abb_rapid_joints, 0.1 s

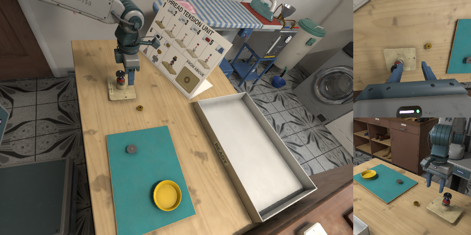R joints -23 37 -2 78 1 64 14, 612 218 126, 1 0 -100, 11 -99 0, 51. Torso joints 436. Camera 562 -274 598, 32 49 -81, 94 -24 23
MoveAbsJ [-22.8,37.2,-1.8,78.3,1.0,64.2,14.4], vmax, fine, tool0;
g_MoveTo 50.5;
Set_torso [435.8];

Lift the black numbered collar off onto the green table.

MoveAbsJ [-26.7,35.7,-1.5,78.2,0.7,65.9,18.7], vmax, fine, tool0;
